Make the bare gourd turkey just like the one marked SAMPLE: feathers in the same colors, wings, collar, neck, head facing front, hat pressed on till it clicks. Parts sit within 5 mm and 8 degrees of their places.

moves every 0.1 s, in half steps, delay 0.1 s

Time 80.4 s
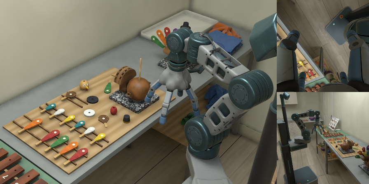C535 R544720545500600500462500408161t500407658i593500658m500593658r407500658e591663491

hold
R500494500
R500480500e500482500
R500464500e500464500
R500454500e500454500
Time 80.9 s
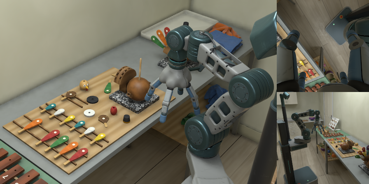C535 R544716545500600500462500408161t500407658i593500658m500593658r407500658e591659492

R500454500e500456500
R500464500e499460498
R499482498e499476498
hold
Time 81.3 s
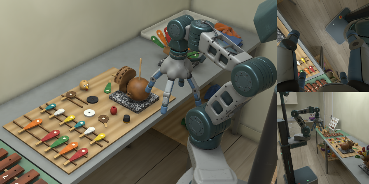C535 R544708545500600500462500408161t500407658i593500658m500593658r407500658e591652491

hold
hold
B500500497
B500500490
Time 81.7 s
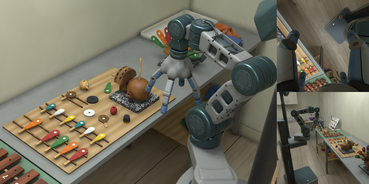C535 R544708545500600500462500408161t500407658i593500658m500593658r407500658e591652491

B499500481
B499500472
R503500501 B499500464
B499500457
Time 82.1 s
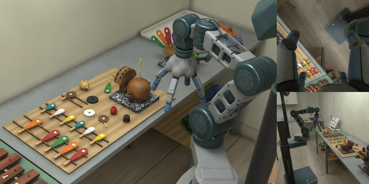C535 R550708548500600500454500411161t500407658i593500658m500593658r407500658e593652491

B498500451
B498500445
B498500438
B498500433
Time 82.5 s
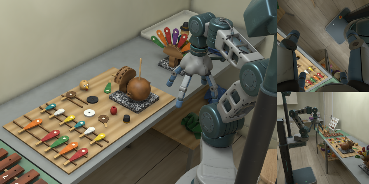C535 R565708553500600500440500420161t500407658i593500658m500593658r407500658e597652490

B498500429
B498500426
B497500422
B497500420
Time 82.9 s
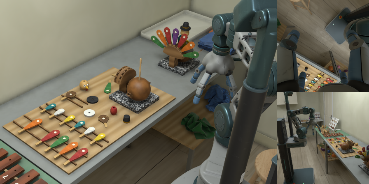C535 R586708556500600500423500436161t500407658i593500658m500593658r407500658e603652487

R502498499 B498500418
B498500418
R500500500 B497500419
B497500421
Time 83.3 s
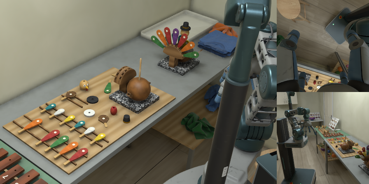C535 R609708554500600500410500457161t500407658i593500658m500593658r407500658e608652482

B497500423
B498500426
B498500430
B498500435
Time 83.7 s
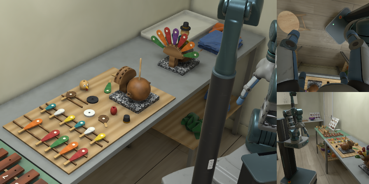C535 R629708546500600500402500478161t500407658i593500658m500593658r407500658e611652477

B498500440
B498500446
B498500453
B499500461
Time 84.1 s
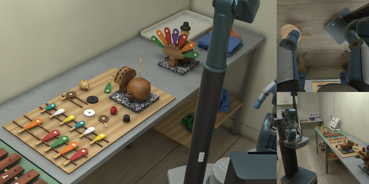C535 R642708538500600500400500495161t500407658i593500658m500593658r407500658e613652472

R498500501 B499500469
B499500477
R498498501 B499500484
B500500492
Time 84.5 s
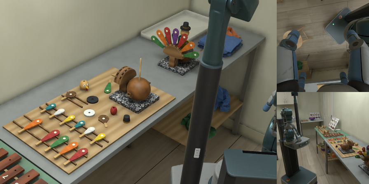C535 R647708534500600500400500503161t500407658i593500658m500593658r407500658e614652470

B505500497
B515500497
B527500493
B539500488
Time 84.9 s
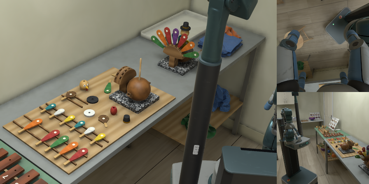C535 R649708539500600500400500505161t500407658i593500658m500593658r407500658e614652476

B549499485
B556499482
B559499482
B560499482
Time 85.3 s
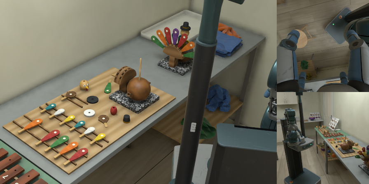C535 R654708560500600500400500510161t500407658i593500658m500593658r407500658e616652499

B559499482
B554499483
B546499486
B536500489
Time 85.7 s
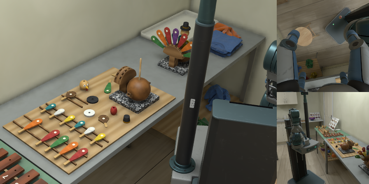C535 R660708580500600500401500515161t500407658i593500658m500593658r407500658e619652522

B524500494
B511500497
B503500502
B502500510
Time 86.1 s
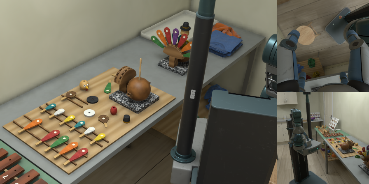C535 R662708586500600500401500516161t500407658i593500658m500593658r407500658e620652528

B504500521
B506500531
R498500501 B507500539
B508500546
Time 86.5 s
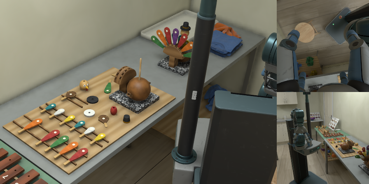C535 R657708594500600500400500508161t500407658i593500658m500593658r407500658e620652532

B510501554
B512501561
B513501566
R498500501 B514501570
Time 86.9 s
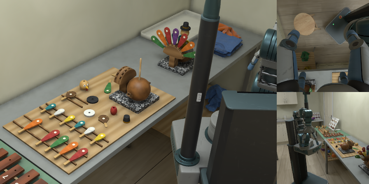C535 R643708609500600500401500489161t500407658i593500658m500593658r407500658e619652541

B515501575
B515501578
B515501580
B516501580
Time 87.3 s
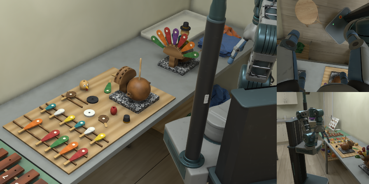C535 R622708624500600500406500466161t500407658i593500658m500593658r407500658e615652552

B516501579
B515501578
B514501576
B514501572
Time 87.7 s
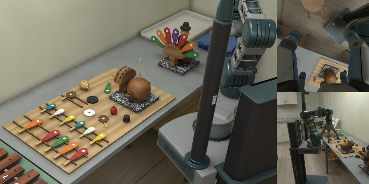C535 R598708633500600500417500445161t500407658i593500658m500593658r407500658e608652562

B513501567
B512501561
B511501554
B510501547
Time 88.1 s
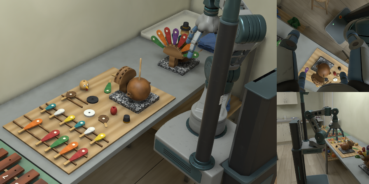C535 R578708637500600500429500430161t500407658i593500658m500593658r407500658e601652569

B508501539
B506501530
R502500499 B504501521
R503500501 B502501513
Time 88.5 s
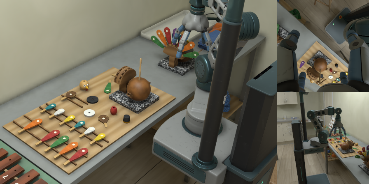C535 R567708637500600500436500423161t500407658i593500658m500593658r407500658e597652572

hold
hold
R491500512500512500500t500502500i498500500m500498500r502500500e485498505 B500500500
R481502524500524500500t500512500i488500500m500488500r512500500e472494517
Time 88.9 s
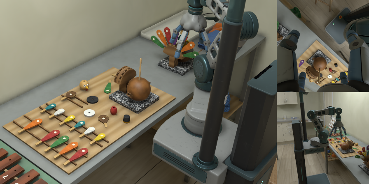C535 R566708638500600500434500425161t500407658i593500658m500593658r407500658e595652573

R470504534500536500500e465488528
R466506540500546500500t500511500i489500500m500489500r511500500e462484535
R465510543500550500500t500511499i490500499m500490499r510500499
R463512543500550500500t500511500i489500500m500489500r511500500
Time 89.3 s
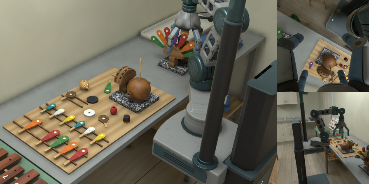C535 R559710646500600499414500448139t500422658i579500658m500579658r421500658e587648580

R464514541502552499500t500511500i489500500m500489500r511500500
R465514538502552499500t500512500i489500500m500489500r511500500
R464516536502550499500t500512500i489500500m500489500r511500500
R463518539503548501500t500511500i489500500m500489500r511500500
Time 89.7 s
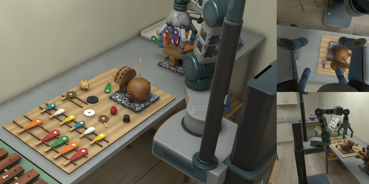C535 R551713654501600499401500484111t500437658i566500658m500566658r434500658e579646588

R463518539503550501500t500512500i489500500m500489500r511500500
R464518536500550500500t500512500i489500500m500489500r511500500
R464518535500550500500t500512500i488500500m500488500r512500500
R464520535503550501500t500512500i488500500m500488500r512500500
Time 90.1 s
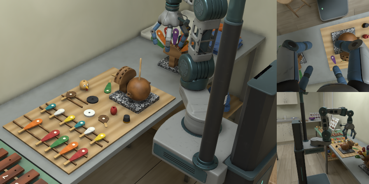C535 R545716661501600499401501517087t500449658i555500658m500555658r445500658e573644594

R466520534503550501500t500512500i488500500m500488500r512500500
R466520534500550500500t500506500i487500500m500487500r513500500
R465522532500550500500t500506500i489500500m500489500r511500500
R463524533503550501500i494500500m500494500r506500500
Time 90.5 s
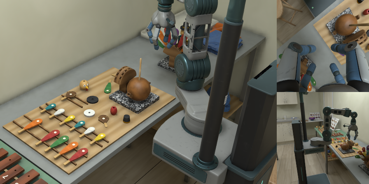C535 R536721669500600499417501556059t500461658i540500658m500540658r460500658e563644604

R465522532503550501500t500504499i496500499m500495499r504500499
R464522530500550500500t500510497i487500496m500487496r513500496
R464524530500550500500t500501500i498500500m500498500r502500500
R464526530502550499500t500498501
